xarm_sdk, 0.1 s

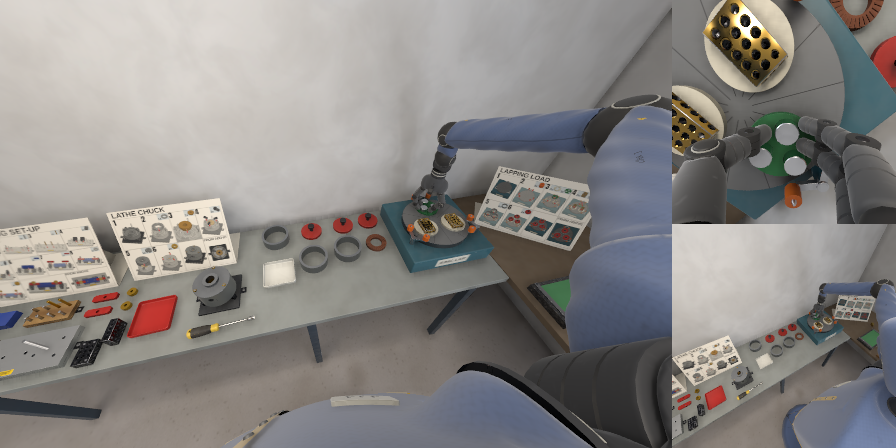R 831 -610 138, 1 1 -100, 74 67 1, 33, tips 0 -27 176, 15 28 178, -15 28 178. Base. Head -12 46. Camera 136 -26 858, 68 -14 -72, -21 -98 0
arm.set_servo_cartesian([831.1, -609.9, 137.8, 179.4, 0.1, 132.3])
arm.set_gripper_position(182)
arm.move_thumb(0.0, -27.5, 175.8)
arm.move_index(15.2, 27.7, 177.9)
arm.move_middle(-15.2, 27.6, 177.7)
base.move(0.0, 0.0, 0.0)
head.move(-12.1, 46.0)

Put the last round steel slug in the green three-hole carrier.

arm.set_servo_cartesian([830.6, -609.6, 138.8, 179.4, 0.1, 132.2])
arm.set_gripper_position(246)
arm.move_thumb(0.0, -36.5, 176.8)
arm.move_index(15.2, 34.7, 177.9)
arm.move_middle(-15.2, 31.6, 177.7)
head.move(-11.9, 46.1)
